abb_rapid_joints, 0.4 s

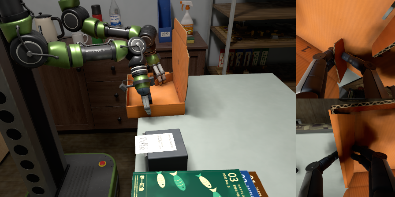R joints -24 0 87 -39 -92 -67, 463 -132 33, 16 5 -99, -8 100 4, 24, tips 0 -20 143, 12 23 145, -12 19 144. L joints -11 3 81 -20 -84 -51, 522 140 18, 34 -29 -89, -29 87 -39, 0, tips 0 -2 139, 12 -14 149, -12 -12 148. Torso joints 748. Base. Camera 488 -889 526, -3 86 -51, 100 1 -4
T_ROB_R: MoveAbsJ [-23.6,-0.3,86.6,-38.5,-91.9,-66.6], vmax, fine, tool0;
T_ROB_R: g_MoveTo 24.3;
T_ROB_R: Set_thumb [0.0,-20.1,143.1];
T_ROB_R: Set_index [11.5,23.3,145.2];
T_ROB_R: Set_middle [-11.5,19.5,144.4];
T_ROB_L: MoveAbsJ [-11.2,3.3,80.7,-20.3,-84.0,-50.9], vmax, fine, tool0;
T_ROB_L: g_MoveTo 0.0;
T_ROB_L: Set_thumb [0.0,-1.8,138.8];
T_ROB_L: Set_index [11.5,-14.3,148.9];
T_ROB_L: Set_middle [-11.5,-11.8,147.8];
Set_torso [748.0];
Set_base [0.0,0.0,0.0];

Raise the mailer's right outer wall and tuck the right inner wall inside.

T_ROB_R: MoveAbsJ [-23.8,2.9,81.9,-38.6,-95.9,-69.0], vmax, fine, tool0;
T_ROB_R: g_MoveTo 2.9;
T_ROB_R: Set_thumb [0.0,-3.0,137.0];
T_ROB_R: Set_index [11.5,17.3,144.2];
T_ROB_R: Set_middle [-11.5,7.4,141.2];
T_ROB_L: MoveAbsJ [-11.7,4.1,77.6,-21.0,-83.1,-50.4], vmax, fine, tool0;
T_ROB_L: Set_thumb [0.0,-14.6,132.6];
T_ROB_L: Set_index [11.5,13.1,136.1];
T_ROB_L: Set_middle [-11.5,12.4,136.2];
Set_torso [746.5];
Set_base [0.0,0.1,0.0];
